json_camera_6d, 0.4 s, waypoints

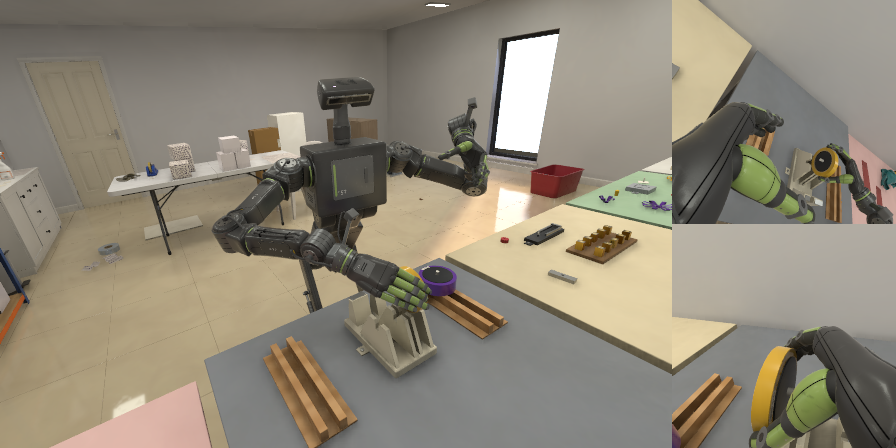R 162 142 712, 75 52 41, 47 2 -88, 96, tips 19 -15 121, 22 97 124, 4 97 125, -12 116 116, -28 113 96. L 350 -161 898, -68 57 -47, -74 -54 40, 96, tips 15 12 123, 21 -106 124, 4 -106 125, -13 -107 122, -28 -104 102. Base. Camera 580, -7 -92 -39
{"right": {"position": [0.162, 0.142, 0.712], "rotation": [0.468, -0.855, 0.225, 0.468, 0.023, -0.884], "gripper": 0.096, "thumb": [0.019, -0.015, 0.121], "index": [0.022, 0.097, 0.124], "middle": [0.004, 0.097, 0.125], "ring": [-0.012, 0.116, 0.116], "little": [-0.028, 0.113, 0.096]}, "left": {"position": [0.350, -0.161, 0.898], "rotation": [0.027, -0.618, -0.786, -0.735, -0.545, 0.404], "gripper": 0.096, "thumb": [0.015, 0.012, 0.123], "index": [0.021, -0.106, 0.124], "middle": [0.004, -0.106, 0.125], "ring": [-0.013, -0.107, 0.122], "little": [-0.028, -0.104, 0.102]}, "base": [0.000, 0.000, 0.000]}

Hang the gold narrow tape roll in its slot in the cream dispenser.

{"right": {"position": [0.165, 0.181, 0.728], "rotation": [0.468, -0.855, 0.224, 0.468, 0.025, -0.883], "gripper": 0.082, "thumb": [0.017, 0.005, 0.124], "index": [0.021, 0.083, 0.126], "middle": [0.005, 0.080, 0.124], "ring": [-0.012, 0.116, 0.116], "little": [-0.028, 0.112, 0.097]}, "left": {"position": [0.350, -0.161, 0.897], "rotation": [0.026, -0.619, -0.785, -0.735, -0.544, 0.405], "gripper": 0.096, "thumb": [0.015, 0.012, 0.123], "index": [0.021, -0.106, 0.124], "middle": [0.004, -0.106, 0.125], "ring": [-0.013, -0.107, 0.122], "little": [-0.028, -0.104, 0.102]}, "base": [0.000, 0.000, 0.000]}
